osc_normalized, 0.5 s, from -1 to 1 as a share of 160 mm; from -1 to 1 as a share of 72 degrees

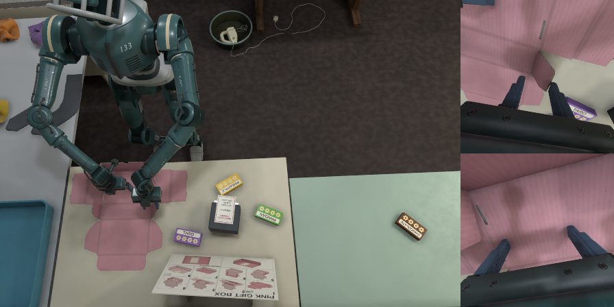R 515 -68 15, 1 0 -100, -6 100 0, 103. L 598 104 79, 25 -5 -97, -8 99 -8, 43. Base. Camera 917 527 1512, -36 -7 -93, -4 100 -5

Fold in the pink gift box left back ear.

[0.000, 0.000, 0.000, 0.000, 0.000, 0.000, -0.89, 0.031, -0.336, -0.060, 0.000, -0.002, -0.002, 0.34, 0.000, -0.001, -0.001]
